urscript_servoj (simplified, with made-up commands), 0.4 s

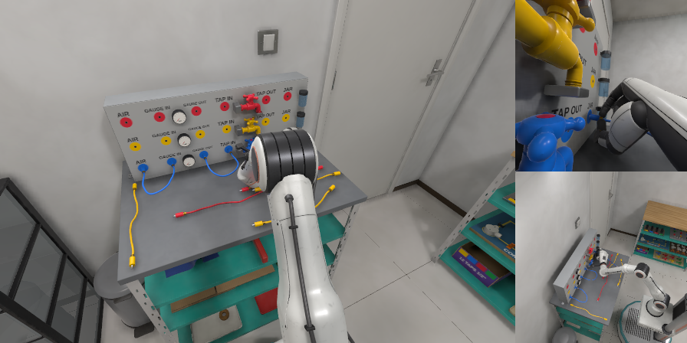R joints 12 39 97 -143 78 151, 778 -354 46, 63 -59 -51, -9 -70 71, 0, tips 22 54 155, 26 79 157, 9 63 90, -14 59 80, -31 59 73. Torso joints 357. Base. Head -23 38. Camera 19 121 586, 72 -31 -62, -40 -92 0
servoj([0.2080, 0.6873, 1.6960, -2.4892, 1.3558, 2.6399])
rq_move(255)
set_thumb([0.022, 0.054, 0.155])
set_index([0.026, 0.079, 0.157])
set_middle([0.009, 0.063, 0.090])
set_ring([-0.014, 0.059, 0.080])
set_little([-0.031, 0.059, 0.073])
set_torso([0.357])
set_base([0.000, 0.000, 0.0000])
set_head([-0.4095, 0.6718])

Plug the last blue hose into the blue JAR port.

servoj([0.1986, 0.6960, 1.6701, -2.4752, 1.3470, 2.6183])
set_thumb([0.028, 0.080, 0.139])
set_index([0.031, 0.054, 0.140])
set_middle([0.009, 0.064, 0.089])
set_ring([-0.015, 0.061, 0.080])
set_little([-0.030, 0.059, 0.073])
set_base([0.000, 0.000, 0.0004])
